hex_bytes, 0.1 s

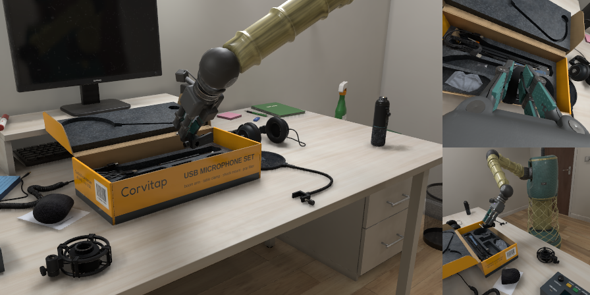R -87 310 1107, -36 71 60, 80 -10 59, 21. Camera 496, 0 32 95, 100 0 0

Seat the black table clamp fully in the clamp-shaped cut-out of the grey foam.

7C77FB88B800800800FED
